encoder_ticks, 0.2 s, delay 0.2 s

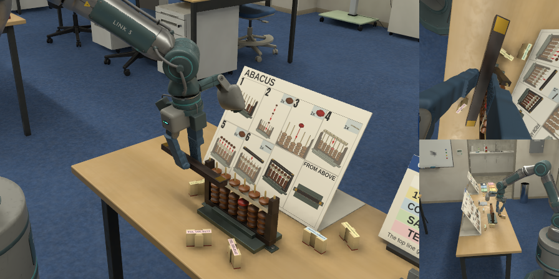R joints 27 22 103 7 50 50, 527 -225 147, 13 3 -99, 98 16 13, 22. Torso joints 47. Base. Camera 54 -1127 709, 44 78 -45, 87 -49 1
2352,2295,3219,2124,2612,2613,22,47,0,0,2048

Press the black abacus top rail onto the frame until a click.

2392,2405,3002,2120,2717,2579,10,46,0,0,2048
